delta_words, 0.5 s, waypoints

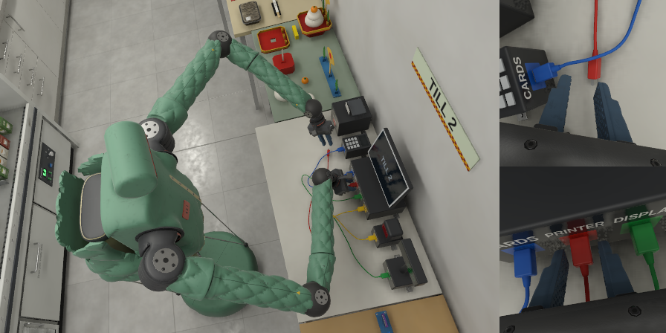R 241 1573 681, 67 73 12, 18 0 -98, 32. L 150 1546 898, 32 87 -37, -83 45 33, 26. Base. Camera 2468, -13 88 45, 99 15 0

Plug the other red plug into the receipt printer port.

R left 8 up 14 near 2 tipaway 0 open 1 L right 4 down 43 near 3 tipnear 9 ccw 7 tipleft 10 B500500500
